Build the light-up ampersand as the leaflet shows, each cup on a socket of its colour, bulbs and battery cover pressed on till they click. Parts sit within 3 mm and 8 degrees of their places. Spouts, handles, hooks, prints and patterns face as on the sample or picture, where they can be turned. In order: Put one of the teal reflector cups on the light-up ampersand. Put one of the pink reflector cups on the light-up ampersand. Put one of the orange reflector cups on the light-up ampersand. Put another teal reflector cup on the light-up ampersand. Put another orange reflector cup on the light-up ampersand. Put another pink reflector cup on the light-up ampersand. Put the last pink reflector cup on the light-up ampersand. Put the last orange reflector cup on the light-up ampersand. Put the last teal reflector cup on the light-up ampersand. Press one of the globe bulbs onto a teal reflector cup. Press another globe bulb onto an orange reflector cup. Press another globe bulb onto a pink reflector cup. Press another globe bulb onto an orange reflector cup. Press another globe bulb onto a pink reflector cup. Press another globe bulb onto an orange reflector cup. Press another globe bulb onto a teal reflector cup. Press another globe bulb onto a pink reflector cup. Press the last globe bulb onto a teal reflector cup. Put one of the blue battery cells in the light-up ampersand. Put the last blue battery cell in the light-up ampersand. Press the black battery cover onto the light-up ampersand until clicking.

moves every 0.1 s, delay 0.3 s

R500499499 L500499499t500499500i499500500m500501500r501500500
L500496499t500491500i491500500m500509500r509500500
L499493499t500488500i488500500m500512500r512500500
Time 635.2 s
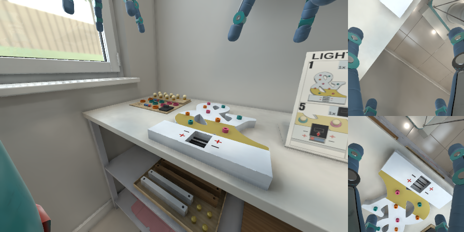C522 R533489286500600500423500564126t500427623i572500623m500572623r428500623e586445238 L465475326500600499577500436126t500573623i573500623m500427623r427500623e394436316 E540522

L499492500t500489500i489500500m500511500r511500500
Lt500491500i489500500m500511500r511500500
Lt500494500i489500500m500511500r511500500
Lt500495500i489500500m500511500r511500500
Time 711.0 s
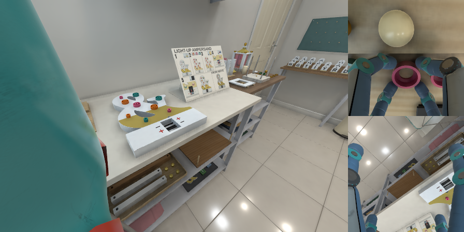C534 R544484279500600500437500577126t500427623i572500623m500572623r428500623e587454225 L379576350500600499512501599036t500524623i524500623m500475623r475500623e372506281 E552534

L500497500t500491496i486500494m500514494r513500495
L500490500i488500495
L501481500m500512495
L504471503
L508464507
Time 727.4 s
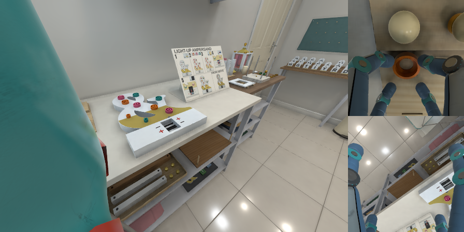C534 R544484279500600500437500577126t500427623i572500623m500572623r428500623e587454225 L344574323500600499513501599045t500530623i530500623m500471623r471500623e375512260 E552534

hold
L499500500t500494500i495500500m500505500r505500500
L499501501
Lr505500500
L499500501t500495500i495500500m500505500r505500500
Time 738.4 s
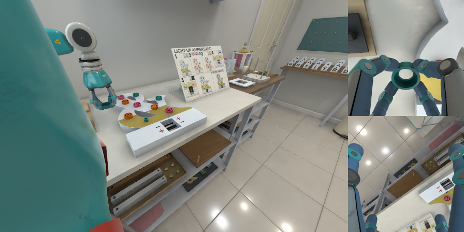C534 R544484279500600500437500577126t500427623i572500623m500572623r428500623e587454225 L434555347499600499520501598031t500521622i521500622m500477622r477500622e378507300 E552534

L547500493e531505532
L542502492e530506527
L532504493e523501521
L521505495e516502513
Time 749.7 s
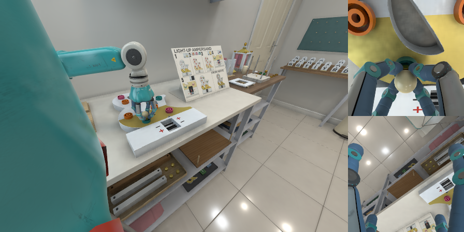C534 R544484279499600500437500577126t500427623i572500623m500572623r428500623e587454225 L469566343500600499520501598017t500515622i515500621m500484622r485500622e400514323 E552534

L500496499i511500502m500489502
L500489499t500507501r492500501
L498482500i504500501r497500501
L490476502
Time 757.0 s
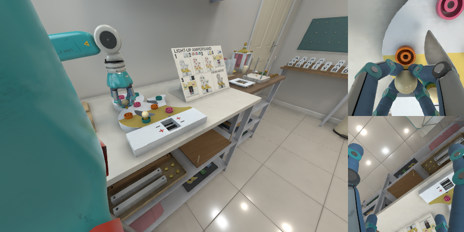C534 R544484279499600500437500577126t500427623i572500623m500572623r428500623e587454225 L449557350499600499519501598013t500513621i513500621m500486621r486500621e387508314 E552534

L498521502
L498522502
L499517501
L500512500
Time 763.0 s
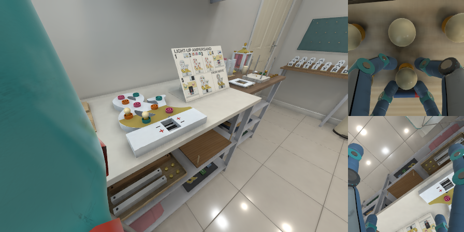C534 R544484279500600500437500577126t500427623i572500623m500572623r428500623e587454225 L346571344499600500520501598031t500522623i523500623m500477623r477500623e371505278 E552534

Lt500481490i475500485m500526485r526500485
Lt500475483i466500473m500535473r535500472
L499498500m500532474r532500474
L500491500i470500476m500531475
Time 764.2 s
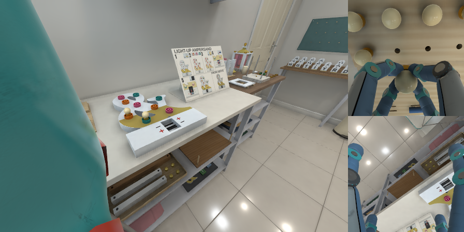C534 R544484279500600500437500577126t500427623i572500623m500572623r428500623e587454225 L353558345499600500520500598013t500513621i513500620m500486621r486500621e369501275 E552534

L554499505
L553499505
L554499506
L555499506
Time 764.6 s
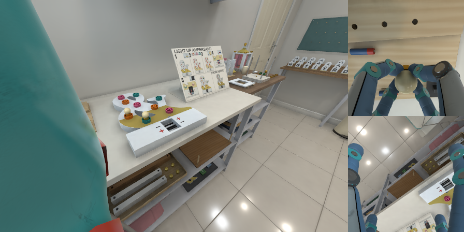C534 R544484279500600500437500577126t500427623i572500623m500572623r428500623e587454225 L375554348499600500520500598013t500513621i513500620m500486621r486500621e370504277 E552534

L554499506e507503526
L553499505e507498529
L554499505500499499500e507493533
L555499505e512497536
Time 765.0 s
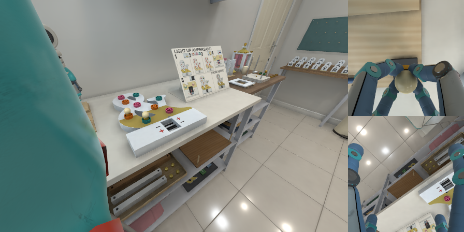C534 R544484279500600500437500577126t500427623i572500623m500572623r428500623e587454225 L399554351499600499520501598013t500513621i513500620m500486621r486500621e373508285 E552534

L554499506e516498538
L554499506e519495540
L553499505
L553499505
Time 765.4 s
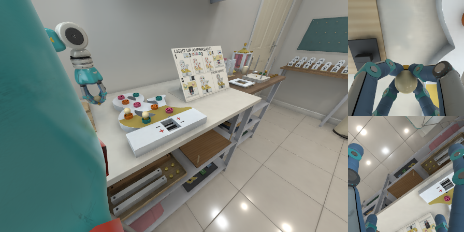C534 R544484279500600500437500577126t500427623i572500623m500572623r428500623e587454225 L422554354499600499519501598013t500513621i513500620m500486621r486500621e377506299 E552534

L554498506e532500539
L553498506e534498537
L552498506e539506531
L553499506e543507529
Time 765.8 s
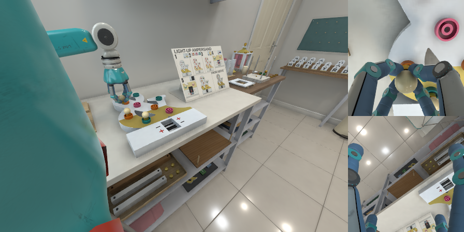C534 R544484279500600500437500577126t500427623i572500623m500572623r428500623e587454225 L446555357499600499519501598013t500513621i513500620m500486621r486500621e388507316 E552534

L553499506e543503527
L550500506e543505522
L544501505e540510514
L533503503
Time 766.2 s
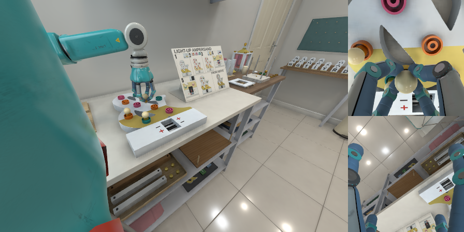C534 R544484279500600500437500577126t500427623i572500623m500572623r428500623e587454225 L469555360499600499519501598013t500513621i513500620m500486621r486500621e404508331 E552534

L523504502
L511503501501499499500
hold
hold
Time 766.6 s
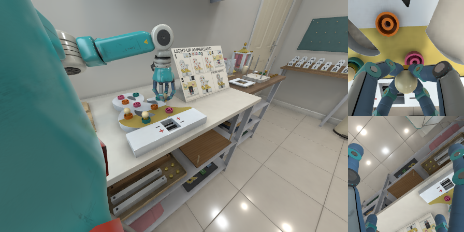C534 R544484279499600500437500577126t500427623i572500623m500572623r428500623e586454225 L488556362499600499520501598013t500513621i513500620m500486621r486500621e421510338 E552534

hold
L500499500
hold
L500505499
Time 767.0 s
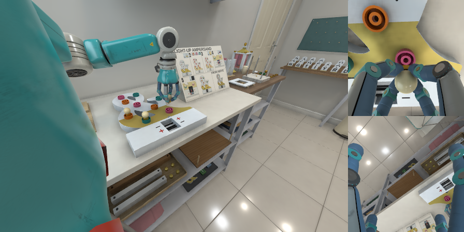C534 R544484279500600500437500577126t500427623i572500623m500572623r428500623e587454225 L491557362500600500519500598013t500513621i513500620m500486621r486500621e424511339 E552534

L500515498
L500520498t500479486i470500478m500531475
L499519499
L499515500
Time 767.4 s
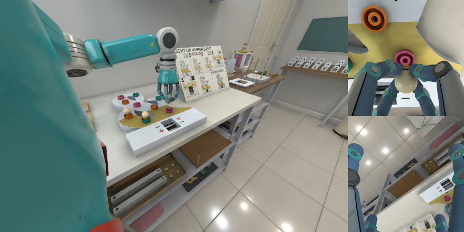C534 R544484279499600500437500577126t500427623i572500623m500572623r428500623e587454225 L492558363500600500519500598013t500513621i513500620m500486621r486500621e424512338 E552534

L499512499t500479485i470500476
L499516499
L499520500
L499522500
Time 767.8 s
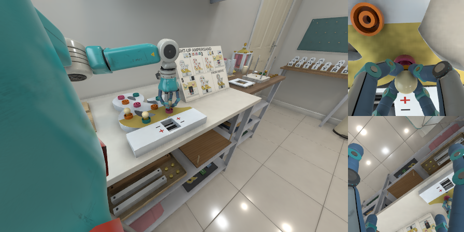C534 R544484279500600500437500577126t500427623i572500623m500572623r428500623e587454226 L492565363500600500519500598013t500513620i513500620m500487621r487500621e424514337 E552534

hold
hold
L498513500
L498506500
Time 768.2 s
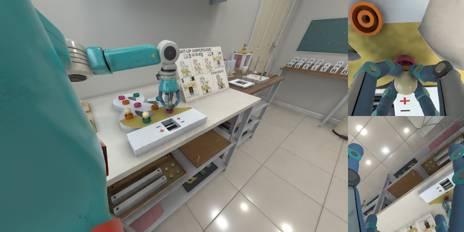C534 R544484279500600500437499577126t500427623i572500623m500572623r428500623e587455226 L492566363500600502519498598013t500513619i514500619m500486620r487500620e425515338 E552534

L499503500
L499501500
L498501499499500500500
hold
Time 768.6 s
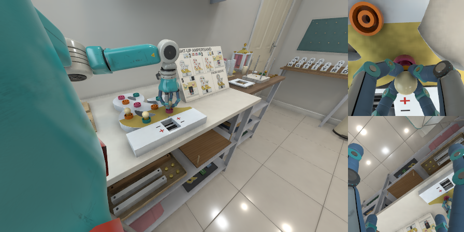C534 R544484279499600500437500577126t500427623i572500623m500572623r428500623e587454226 L492565363500600501519499598013t500513619i513500619m500487620r487500620e424514337 E552534

hold
L499503499
L499504500
hold
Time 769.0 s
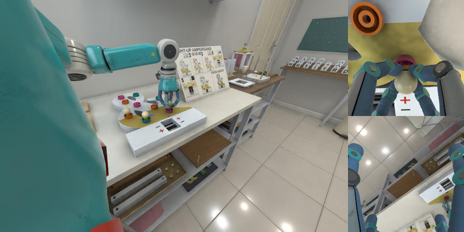C534 R544484279499600500437500577126t500427623i572500623m500572623r428500623e587454225 L492565362500600500519500598013t500513620i513500619m500487620r487500620e424514337 E552534

hold
L500499501500500500500
hold
L500500500
L499500499
hold
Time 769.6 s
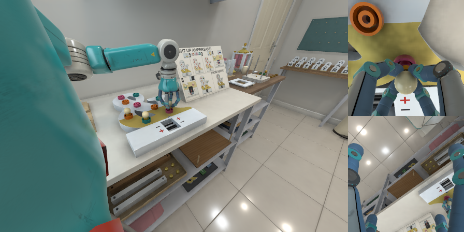C534 R544484279499600500437500577126t500427623i572500623m500572623r428500623e587454225 L492565362500600500519500598013t500513620i513500619m500487620r487500620e424514337 E552534

L500499500
hold
hold
hold
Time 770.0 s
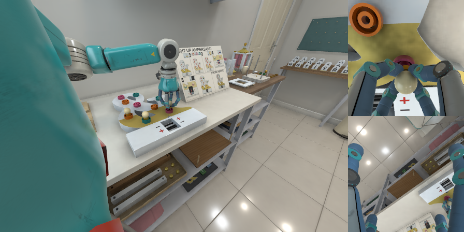C534 R544484279499600500437500577126t500427623i572500623m500572623r428500623e587454225 L492565363500600500519500598013t500513620i513500619m500487620r487500620e424514337 E552534

Lt500484490i476500484m500525483r524500483
Lt500494497i491500496m500509496r509500496
Lt500501500i501500500m500499500r499500500
Lt500502500i502500500m500498500r498500500
Lt500503500i503500500m500497500r498500500
Lt500504500i503500500m500497500r497500500
Lt500512502i512500502m500488501r488500501
Li513500502m500488501r487500501
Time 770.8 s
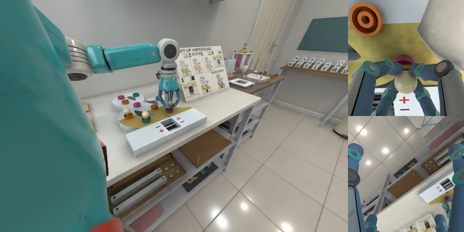C534 R544484279499600500437500577126t500427623i572500623m500572623r428500623e587454225 L492565363500600500519500598017t500515620i515500620m500484621r485500621e424514337 E552534

Lt500509502i510500502m500490502r489500502
hold
Lt500502501i502500501
hold
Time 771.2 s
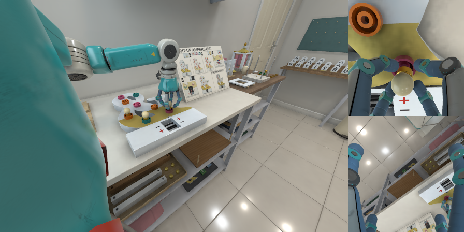C534 R544484279499600500437500577126t500427623i572500623m500572623r428500623e587454225 L492565363500600500519500598035t500525622i524500621m500476622r476500622e424514337 E552534

Lt500501500m500499500
Lt500501500
hold
hold
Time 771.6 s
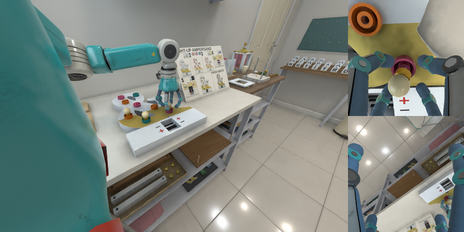C534 R544484279499600500437500577126t500427623i572500623m500572623r428500623e587454225 L492565363500600500519500598044t500529623i529500623m500471623r471500623e424514337 E552534

hold
L499501499
L498502498
hold
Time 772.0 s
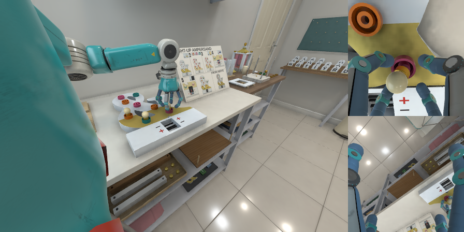C534 R544484279499600500437500577126t500427623i572500623m500572623r428500623e587454225 L492565363500600500519500598046t500530623i529500623m500470623r471500623e424514337 E552534

L499500499
hold
hold
Lt500496500i496500500m500504500r504500500
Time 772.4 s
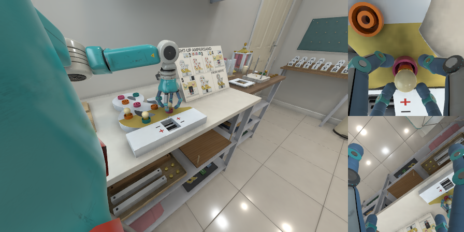C534 R544484279499600500437500577126t500427623i572500623m500572623r428500623e587454225 L492566362500600500519500598046t500530623i529500623m500470623r471500623e424514337 E552534

Lt500488500i489500500m500511500r512500500
L499498500i489500500m500511500r512500500
Lt500489500i488500500m500512500r512500500
Lt500496499i494500498m500506498r507500498
Lt500487494i482500491m500518491r519500490
